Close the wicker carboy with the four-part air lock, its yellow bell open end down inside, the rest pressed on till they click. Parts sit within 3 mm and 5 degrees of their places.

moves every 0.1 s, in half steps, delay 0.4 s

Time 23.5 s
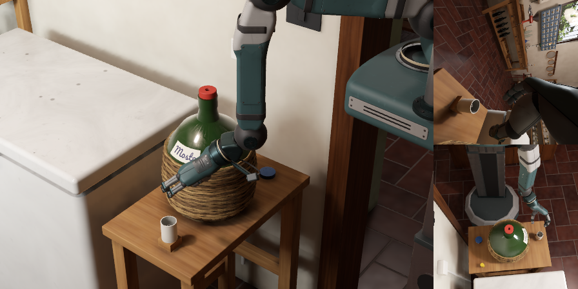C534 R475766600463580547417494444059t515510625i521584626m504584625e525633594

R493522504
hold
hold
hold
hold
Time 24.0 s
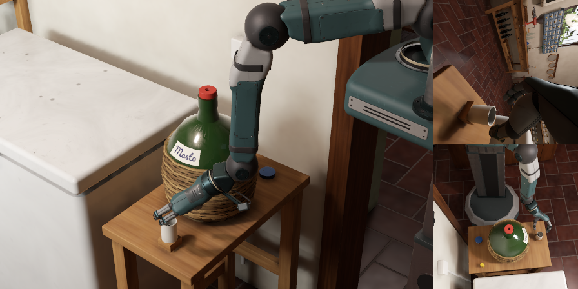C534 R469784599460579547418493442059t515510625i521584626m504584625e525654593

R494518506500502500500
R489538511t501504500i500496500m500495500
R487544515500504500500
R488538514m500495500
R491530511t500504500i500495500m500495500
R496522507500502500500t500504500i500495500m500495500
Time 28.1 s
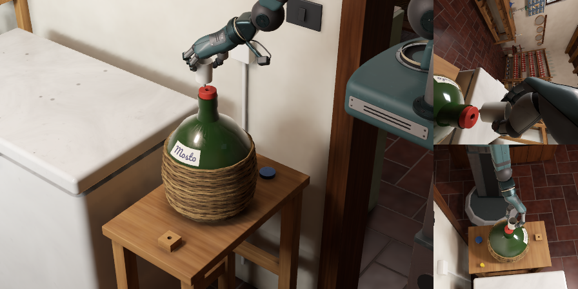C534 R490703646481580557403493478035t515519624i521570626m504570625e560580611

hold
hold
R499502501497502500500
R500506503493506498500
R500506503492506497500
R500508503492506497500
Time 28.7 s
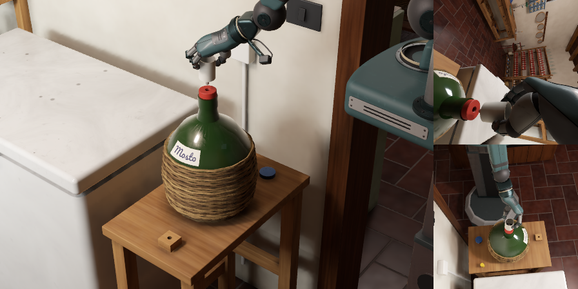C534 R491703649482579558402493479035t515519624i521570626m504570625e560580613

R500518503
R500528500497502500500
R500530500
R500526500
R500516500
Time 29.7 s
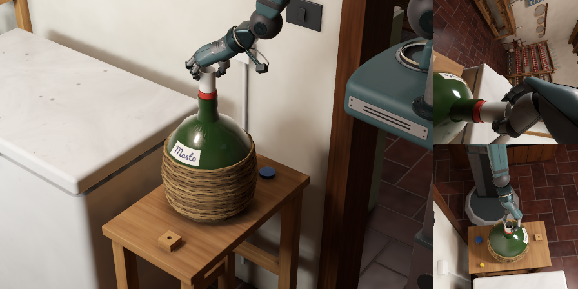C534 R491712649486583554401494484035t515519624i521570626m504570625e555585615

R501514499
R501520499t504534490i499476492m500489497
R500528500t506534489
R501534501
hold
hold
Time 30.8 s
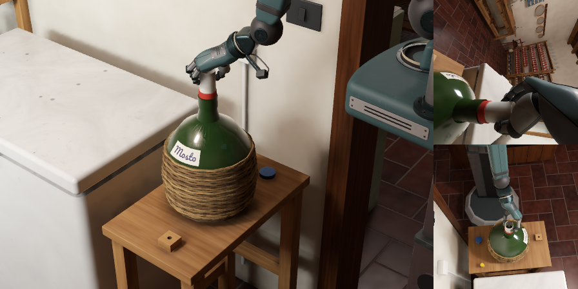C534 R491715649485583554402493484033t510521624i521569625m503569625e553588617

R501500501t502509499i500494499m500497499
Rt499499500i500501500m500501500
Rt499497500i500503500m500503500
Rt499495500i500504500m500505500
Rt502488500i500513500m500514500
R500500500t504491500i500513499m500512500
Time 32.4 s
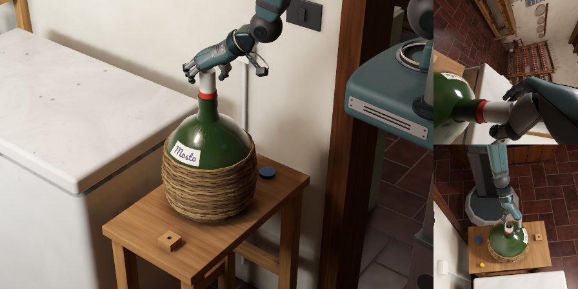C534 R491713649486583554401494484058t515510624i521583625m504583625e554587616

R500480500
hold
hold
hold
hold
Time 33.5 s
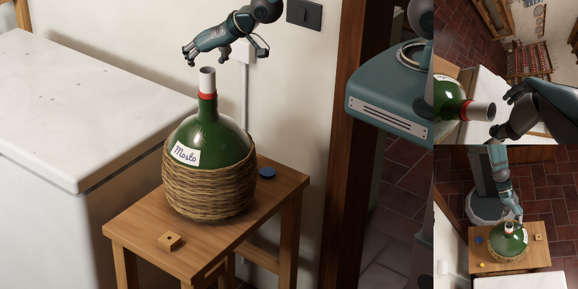C534 R491702649486583554401494484058t515510624i521584626m504583625e562579612

hold
Rt500499500m500499494
Rm500500495
hold
hold
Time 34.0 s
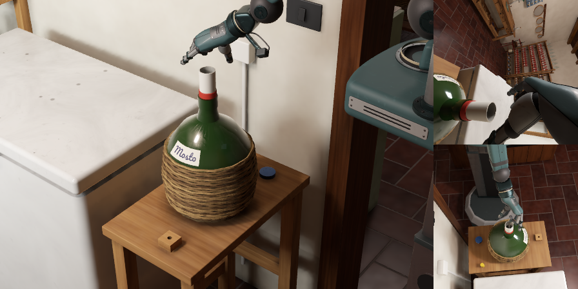C534 R491702649486583554401494484071t515488623i516605624m506543580e562579612

R501508507496506504500t500507501i500488502
R504514516493512510500t500511501i500482502
R507522524488518514500t500514501i500483501
R508528528486524517500t500513500i500487500
R509534533483526520500t500512500i500488500
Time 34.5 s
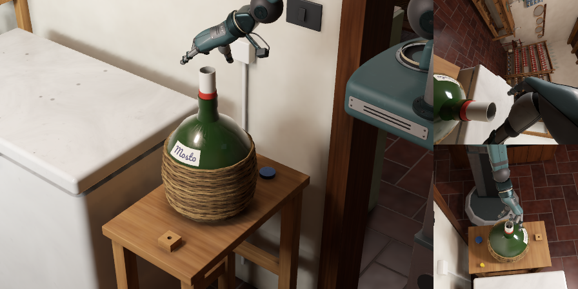C534 R491702649486583553401493484071t515488623i515605624m506543574e562579612

R509536535484526521500t500513500i500488500
R511538540484526521500t500513500i500495500
R512540541484526521500i500496500
R514542543484526521500i500492499m500500499
R515544541483526520500t500501500i500498500m500501500
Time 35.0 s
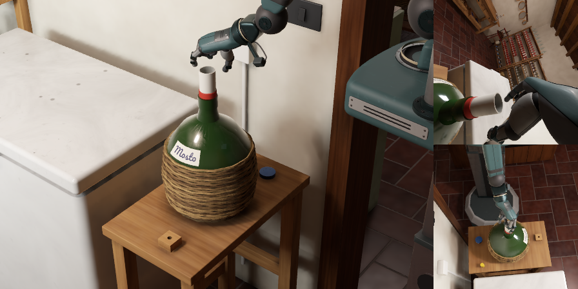C534 R493709656483587546403478505040t515507624i516581625m506543574e558584618

R514546543483526520500t500507499i500492499
R516550545481526518500t500501500i500503500m500500501
R516552545481526518500
R516554545480526517500
R516554545479526515500
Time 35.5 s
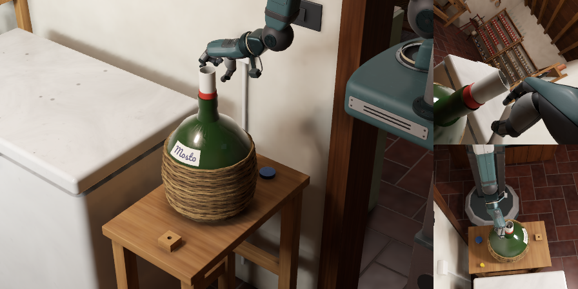C534 R496720666476590536413464532025t515518624i516573625m506544574e552595628

R516554545479526515500
R516554545480524514500
R515556544479524512500
R515554541476524512500
R515554541476526512500
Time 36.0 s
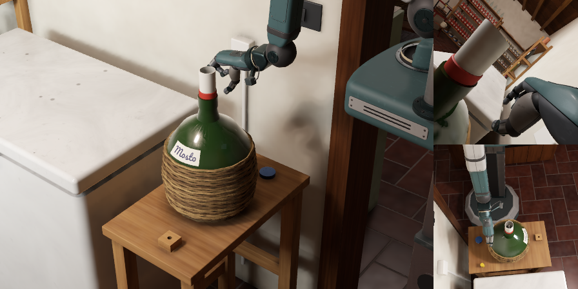C534 R499734677469592526430460559025t515519624i516575625m506543575e550609639

R515554538476526512500
R514554537476524512500
R511552534476524512500
R511552531476524512500
R511554531476524512500
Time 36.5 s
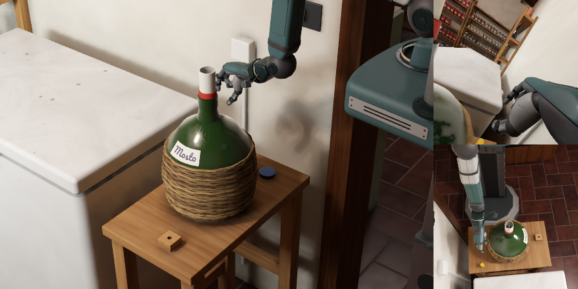C534 R502749688463592514450468580025t515519624i516575625m506543575e551623647

R509554530476524512500
R508554528476526512500
R507556527477526514500
R502560525477524514500
R500566523479524512500
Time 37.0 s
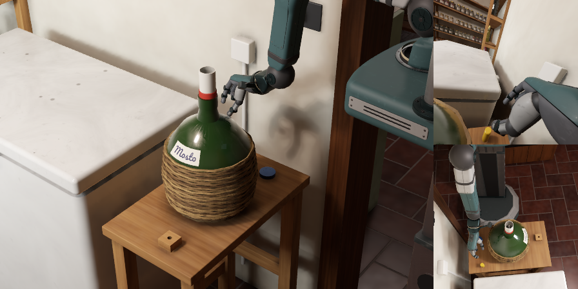C534 R504763695454589502473483595025t515519624i516575625m506543575e553636653

R495574521479522512500
R491578517481520512500
R489564511489512508500
R489546505494506503500
R494522503499502501500
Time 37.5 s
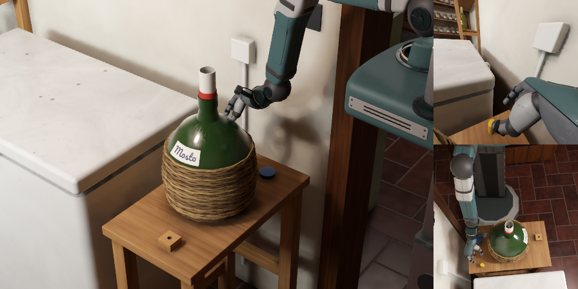C534 R504779701443582496496503600025t515519624i516575625m506543575e555651655

R499508501
R501500501
hold
hold
hold
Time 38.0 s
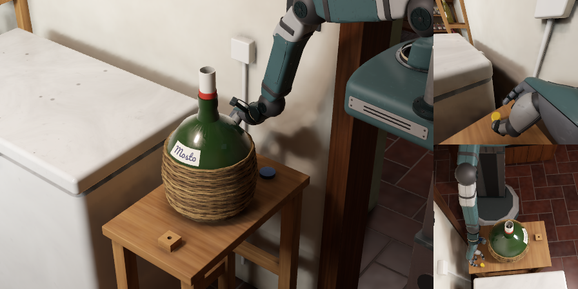C534 R501792703439579494504511599025t515519624i516575625m506543575e556668653

R493514501500498500500
R486528500t500505500i500496500
R484532498500498500500
R487528498500498500500
R490522498t500504500i500497500
R493518498t500504500i500497500
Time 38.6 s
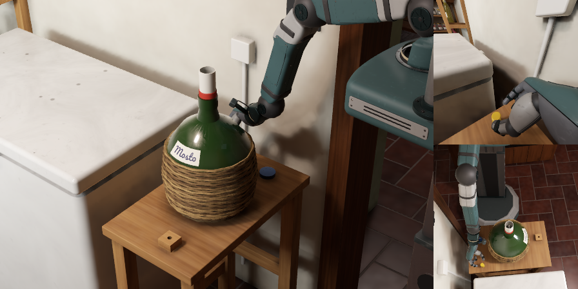C534 R500794703439579494503510599025t515519624i516575625m506543575e556669652

hold
Rt500504500i500497500
Rt500504500i500497500
Rt499504500i499497500
Rt499504500i499497500
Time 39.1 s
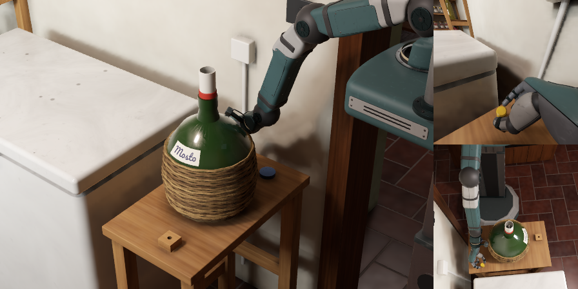C534 R497800703439579493502511599015t515526624i516570625m506543574e557678649

Rt500504500i500497500
R500498500t500501500i500499500
R500482500t501504498i501496499m500500499
R500462500t501508497i501492498m500500497
R499436499t501510497i501491498
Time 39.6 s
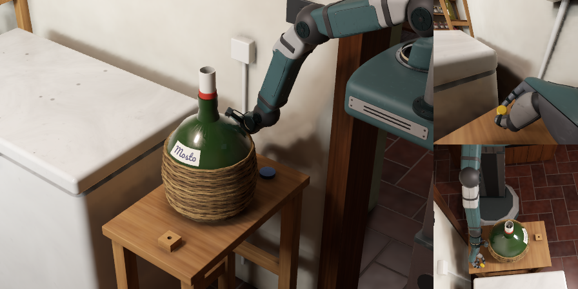C534 R497800703439579493502511599009t515531625i515567625m506543574e557679649

R499416496501498499500i501491498m500500497
R499400493m500500497
R497394489500496497500m500500497
R495392486500496497500m500500497
R495392483500496497500
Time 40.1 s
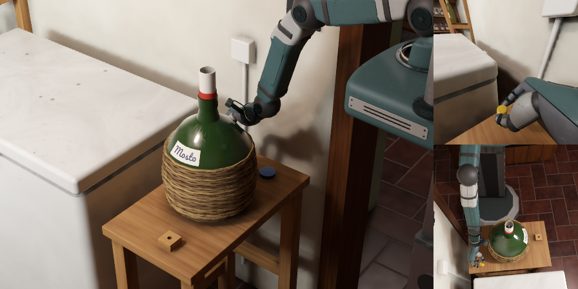C534 R497790703439579493502510599007t515533624i515566625m506543572e555670651

R495392480501494499500m500500497
R495392477501494499500
R495394474500494497500
R495396472500494497500i501491498m500500497
R495396469501494499500
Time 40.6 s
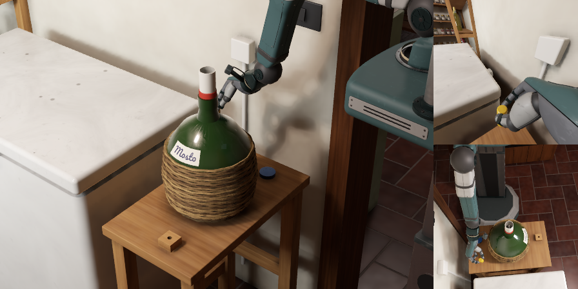C534 R497762700440580492499509600007t515533624i515566625m507544568e552640653

R493396465501492499500
R493398462501492499500m500501499
R493400459501492501500
R491402453501492501500
R492404449500492503500
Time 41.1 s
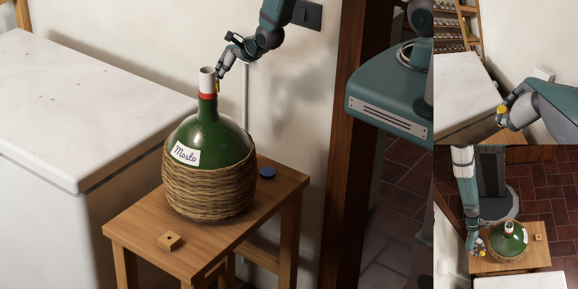C534 R497734693442581490493508599007t515533624i515566625m507544564e555613647

R492410440500492503500
R492416432500492506500
R491430419498492507500
R491444411498492510500
R490466404496492513500
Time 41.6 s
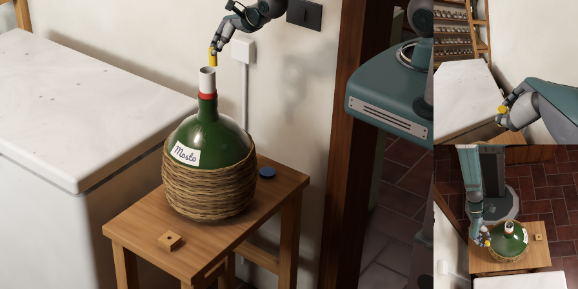C534 R495708681442580487487506599007t515533624i515566625m507545563e562590634

R490488407496492513500
R491504425497492511500
R491510448498494507500
R495508472
R497502489499500501500
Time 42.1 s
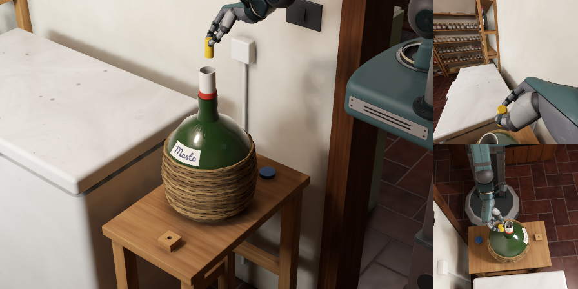C534 R494693659436575482479506598007t515533624i515566625m507545563e569577619

R500500497499500501500
hold
R499500499
R499500499504496496500
R499500499506492492500t500508498i502490497
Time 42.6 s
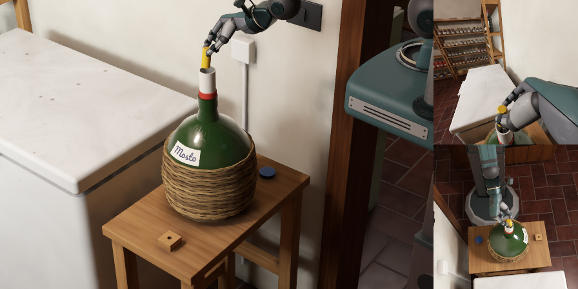C534 R493695650433571479476506597007t515533624i515566625m507545563e567577616

R499500499507490490500
R496502499507492493500
R497514500504494496500
R500526500
R500534500
R500536500
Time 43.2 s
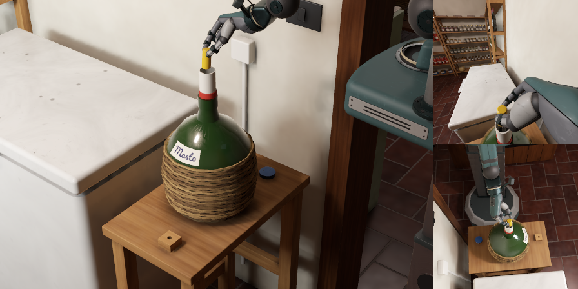C534 R493695650438575478471504596007t515532624i516565625m507545563e567576615

R501534499
R500528500t501507498i501494498
R501516501t500502500i500498500
R501506501t500499500i500501500
Rt500497500i500503500
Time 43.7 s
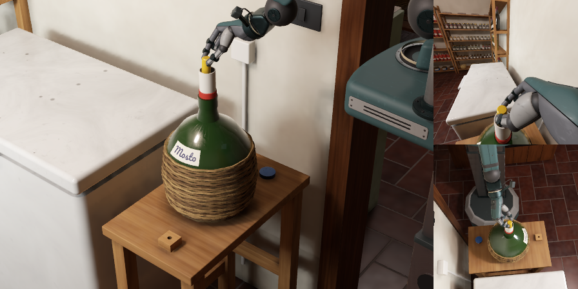C534 R492702650440577478469503595008t515532624i516565625m507545563e563581618

Rt499496500i500503500
hold
Rt500497500m500500501
hold
hold
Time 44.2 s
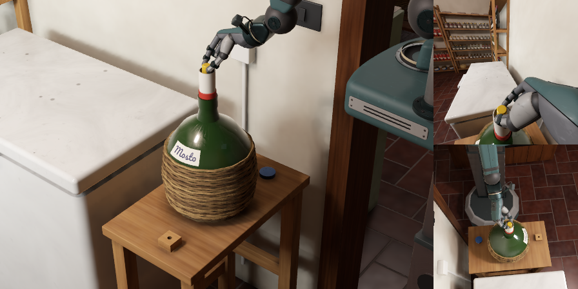C534 R492705650440577478469503595010t515531624i516567625m507545563e560583620

hold
R499496487501496501500t500499500i500501500
R499496476504494501500
R498502475504492501500t500498500m500499502
R497508480t500498500m500499505
R499510490t500498500m500500506
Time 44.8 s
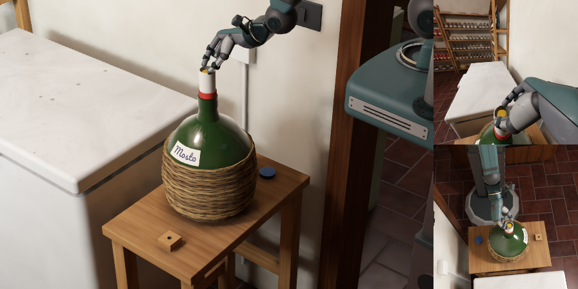C534 R492706650440577478469503595015t515526624i516569625m507545564e560583620

R500508497m500500506
R501504499i499501500m500500505
R503502500
R503500500
R503500500m500500501
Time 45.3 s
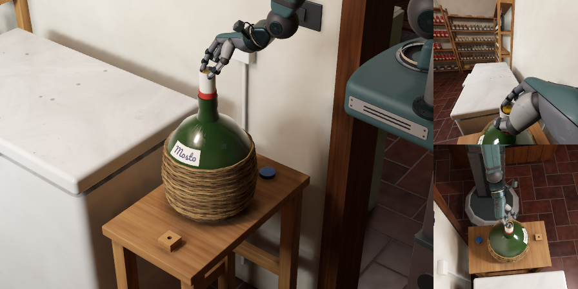C534 R492706645440577477465500594017t515525624i516569625m507544568e558584618

R503498500
R501496501
R500490500
R500486500
R500490500m499500501
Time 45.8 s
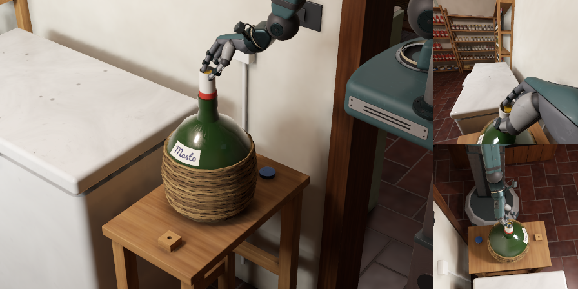C534 R492707645440577477465500594018t515524624i515570625m507543573e558584619

hold
hold
hold
R513500499
R524500496500502500500
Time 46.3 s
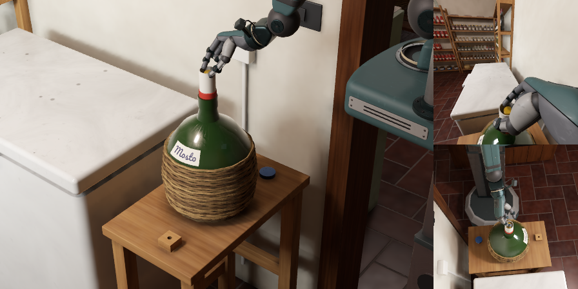C534 R493705645440577477465500594018t515524624i515570625m507543573e560583618

R524506496
R517512497
R507512499
R503508500
R500504500
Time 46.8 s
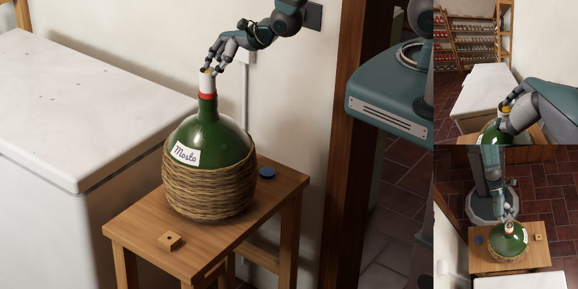C534 R495705644440577478466500594018t515524624i515571625m506543574e560582618

R497504500
R496504501
R496504501
R497502500
R497500500
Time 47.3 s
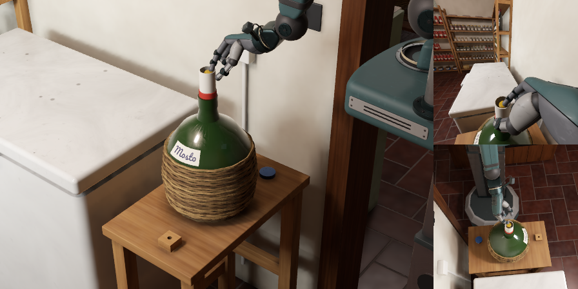C534 R497707644440577478466500594018t515524624i515570625m506543574e559583619

R497494500
R499488499i499502501
R500490500i500501500
Ri500499500
R500498500i500499500
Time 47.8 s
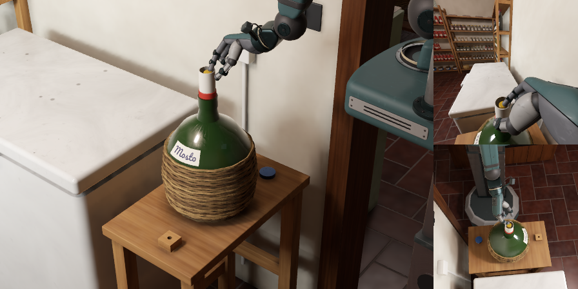C534 R496707644440577478466500594017t515524624i515569625m506543574e559583619

hold
R503498500t500493500i500506500
R511490509501502499500t500483500i500516500
R524484519501504499500
R545508532501510499500
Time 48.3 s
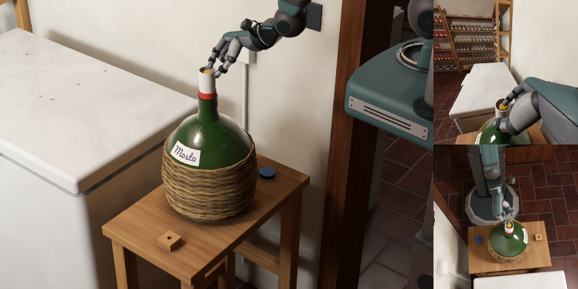C534 R496705644440577478466500594018t515524624i515571625m506543574e561582618

R562540540501514496500
R567564546501514496500
R564572546501516496500
R563578545501516496500
R560582542501514496500
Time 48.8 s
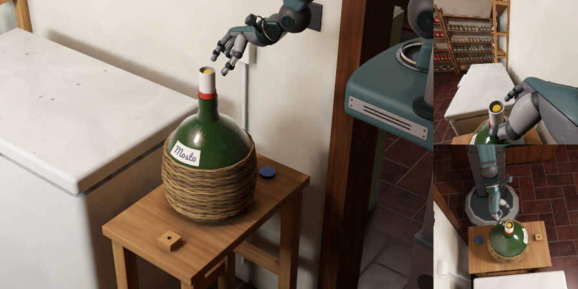C534 R501704648440578481469499595041t515509624i515586626m506543574e563580619

R559584540501514496500
R556586538500514497500
R553588538500514497500
R550592535500514497500
R548594532501514499500
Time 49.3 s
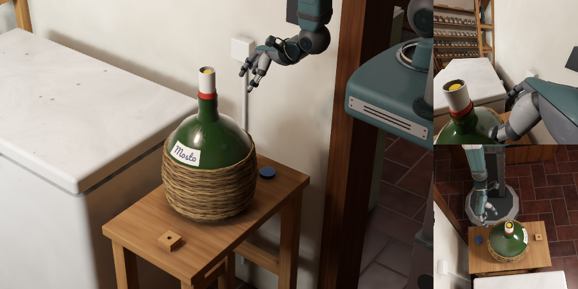C534 R518723659441580490482499598043t515507624i515587626m506543574e558595635

R545594532501512499500
R541596530500512497500
R536598529499512499500
R531600526500510500500
R527602524501508499500
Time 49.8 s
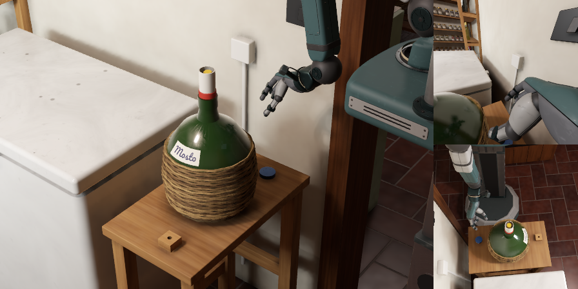C534 R531747668442581497495500600043t515507624i515587626m506543574e557619651

R518604521501506499500
R511604520499504499500
R501600516
R493592510500500500500
R489570505
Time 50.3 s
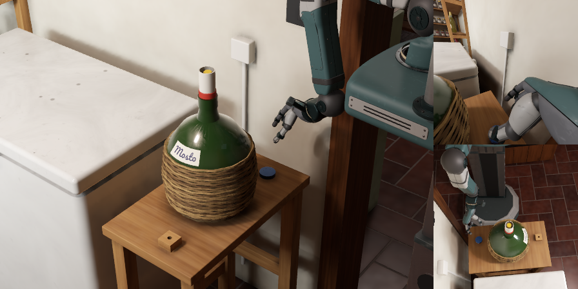C534 R539773675442582503504500600043t515507624i515587626m506543574e561646660

R490546504500498500500
R494522503
R499508501
hold
hold
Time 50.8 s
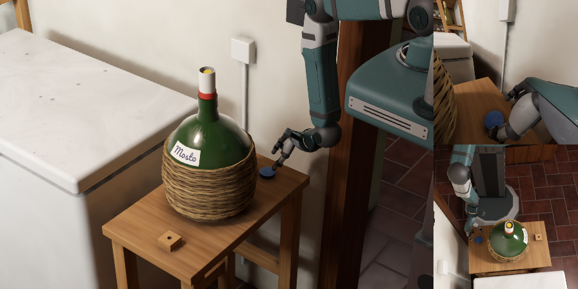C534 R538798678442582503505500600043t515507624i515587626m506543574e563670658

R496512501500498500500
R490524501t500506500i500497500
R489528500500498500500
R489526500500498500500t500506500i500496500
R492520500500498500500t500504500i500496500
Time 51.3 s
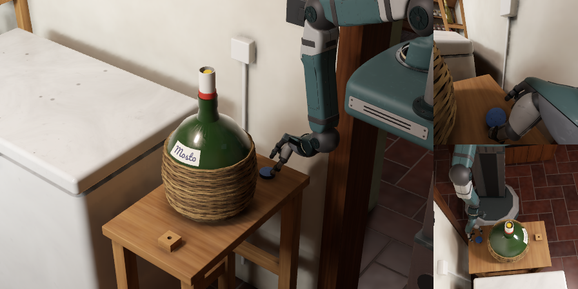C534 R537801679443582503505500600043t515507624i515587626m506543574e563673657

R494514500t500503500i500496500
R496508501t500503500i500496500
Rt501503500i500495500
Rt500504500i500495500
Ri500495500
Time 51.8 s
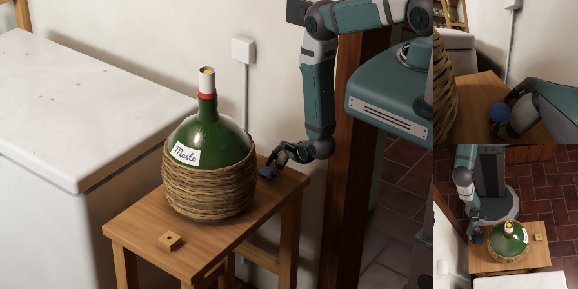C534 R535808679443582501503500600035t515513624i515583626m506543574e563679654

Rt500504500i500494499
Rt500499500i500498499
R501498499t500504499i500495499m501500499
R501484499t500508499i501492499m501500497
R500464500t500511499i501490499
